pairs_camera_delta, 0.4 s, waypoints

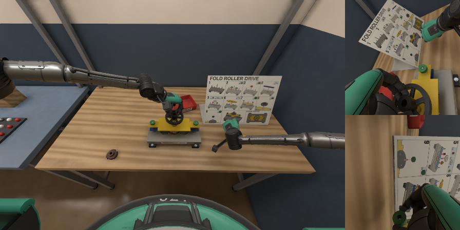R 355 90 659, 74 28 61, -26 -72 65, 12, tips 15 29 124, 15 66 125, 6 45 63, -10 43 56, -22 42 50. L 9 -4 560, 2 67 75, -83 43 -36, 24, tips 15 -26 124, 24 -66 125, 7 -65 126, -10 -43 56, -22 -42 51. Base. Head 0 47. Camera 606, 0 -66 -75

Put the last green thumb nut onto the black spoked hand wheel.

R: position x=+0 y=+0 z=+0 rotation rx=-0.1 ry=+0.0 rz=+0.0 grip=-12 thumb thumb_x=+1 thumb_y=+16 thumb_z=-5 index index_x=+3 index_y=-16 index_z=-5 middle middle_x=+0 middle_y=+0 middle_z=+0 ring ring_x=+0 ring_y=+0 ring_z=+0 little little_x=+1 little_y=+0 little_z=+0 | L: position x=+0 y=+9 z=+10 grip=-15 thumb thumb_x=+1 thumb_y=-18 thumb_z=-5 index index_x=-2 index_y=+10 index_z=-3 middle middle_x=+0 middle_y=+9 middle_z=-3 ring ring_x=+0 ring_y=+0 ring_z=+0 little little_x=+1 little_y=+1 little_z=+1 | base forward=+0 left=+0 turn_left=+0.0 | head pan=+0.0 tilt=-0.1
